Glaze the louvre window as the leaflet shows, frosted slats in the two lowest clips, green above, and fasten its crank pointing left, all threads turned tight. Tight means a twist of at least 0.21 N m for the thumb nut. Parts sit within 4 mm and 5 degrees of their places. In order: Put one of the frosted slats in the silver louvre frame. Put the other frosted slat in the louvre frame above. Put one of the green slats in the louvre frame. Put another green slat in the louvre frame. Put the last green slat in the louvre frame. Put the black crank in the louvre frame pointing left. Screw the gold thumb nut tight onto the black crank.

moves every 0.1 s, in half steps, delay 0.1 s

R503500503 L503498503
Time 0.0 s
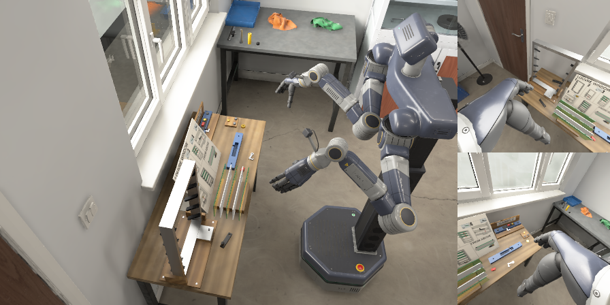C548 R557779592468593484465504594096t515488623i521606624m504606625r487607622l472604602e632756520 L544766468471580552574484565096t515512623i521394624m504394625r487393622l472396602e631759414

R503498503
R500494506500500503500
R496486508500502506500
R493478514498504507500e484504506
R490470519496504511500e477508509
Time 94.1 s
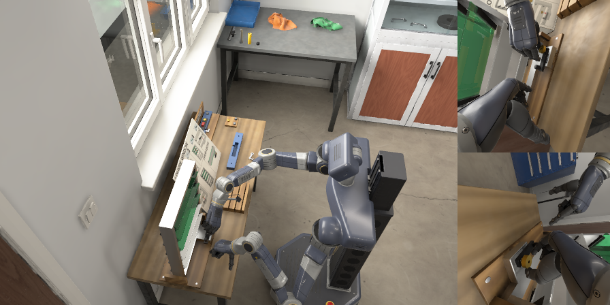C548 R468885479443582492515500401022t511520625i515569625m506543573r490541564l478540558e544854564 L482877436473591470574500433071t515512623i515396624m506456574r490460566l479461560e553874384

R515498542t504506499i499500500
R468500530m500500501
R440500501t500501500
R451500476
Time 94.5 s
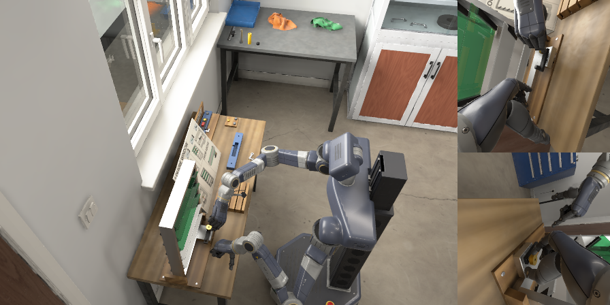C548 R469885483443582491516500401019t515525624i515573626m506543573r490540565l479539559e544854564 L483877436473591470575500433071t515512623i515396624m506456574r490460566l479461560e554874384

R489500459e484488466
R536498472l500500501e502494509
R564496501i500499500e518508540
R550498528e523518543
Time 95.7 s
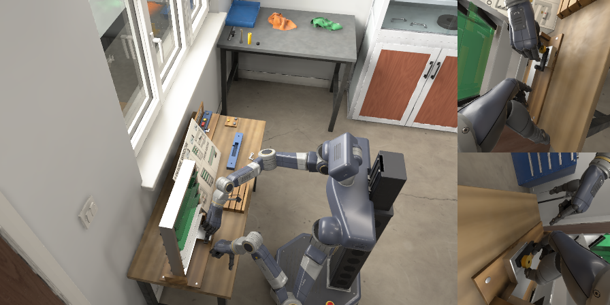C548 R468885479443582492515501401023t512519625i515570626m506543574r490541566l479539560e544854564 L482877436473591470574500433071t515512623i515396624m506456574r490460566l479461560e554873384

R515498542t503507500
R468500530t501503500
R440500504t500501500
R452500478t500499500
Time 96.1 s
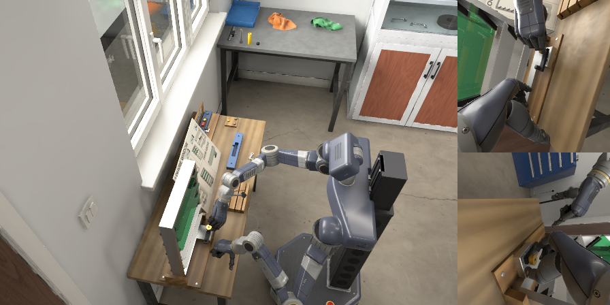C548 R469885483443582491516500401019t515525625i515573626m506543574r490541566l479539560e544854564 L483877436473591470575500433071t515512623i515396624m506456574r490460566l479461560e554874384

R489500459t500499500
R536498472e501500504
R565496500e516506541
R550498528e520508546
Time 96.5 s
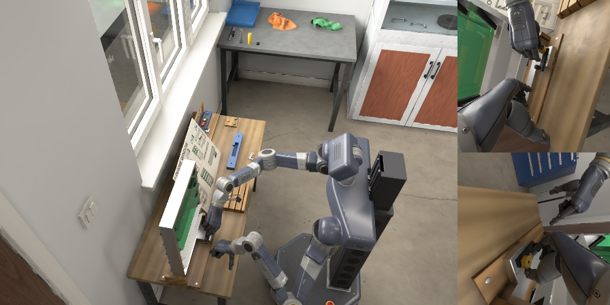C548 R468885479443582492515501401022t512519625i515570626m506543574r490541566l479539560e544854565 L482877436473591470574500433071t515512623i515396624m506456574r490460566l479461560e554874384

R515498542t503507499
R468500530t501503500
R439500505t500501500
R449498499
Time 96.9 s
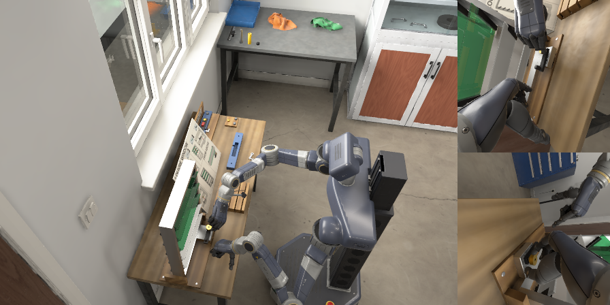C548 R469885483444582491516500401019t515525624i515574626m506543574r490541566l479539560e544854564 L483877436473591470575500433071t515512623i515396624m506456574r490460566l479461560e554874384

Rt500499500i500494499
R500496503
Ri500499500
R503498500
